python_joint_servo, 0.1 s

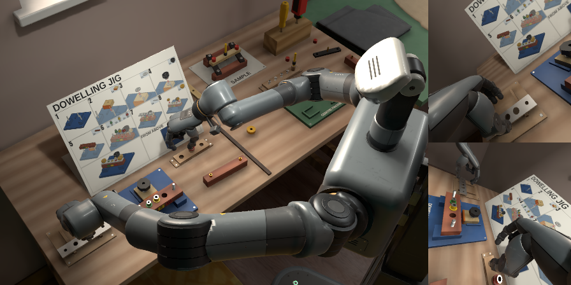R joints 41 38 -48 115 32 -78 44, 567 -25 107, 1 0 -100, 92 40 1, 17, tips 16 23 123, 26 70 125, 6 44 75, -13 40 66. L joints 98 67 -126 87 117 -16 -1, 676 322 63, 0 0 -100, -92 40 0, 47, tips 17 -15 124, 26 -78 125, 6 -78 125, -13 -40 66. Torso joints 656. Base. Camera 55 770 1226, 29 -58 -76, -89 -46 1
right.servo_j([0.722, 0.661, -0.845, 2.003, 0.564, -1.359, 0.772])
right.gripper.move(0.017)
right.move_thumb(0.016, 0.023, 0.123)
right.move_index(0.026, 0.070, 0.125)
right.move_middle(0.006, 0.044, 0.075)
right.move_ring(-0.013, 0.040, 0.066)
left.servo_j([1.710, 1.169, -2.193, 1.514, 2.034, -0.271, -0.015])
left.gripper.move(0.047)
left.move_thumb(0.017, -0.015, 0.124)
left.move_index(0.026, -0.078, 0.125)
left.move_middle(0.006, -0.078, 0.125)
left.move_ring(-0.013, -0.040, 0.066)
torso.move(0.656)
base.move(0.000, 0.000, 0.000)

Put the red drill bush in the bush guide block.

right.servo_j([0.651, 0.742, -0.788, 2.036, 0.571, -1.349, 0.774])
right.move_thumb(0.017, 0.023, 0.124)
right.move_index(0.026, 0.069, 0.125)
left.servo_j([1.707, 1.169, -2.191, 1.512, 2.035, -0.272, -0.017])
left.move_ring(-0.013, -0.041, 0.066)
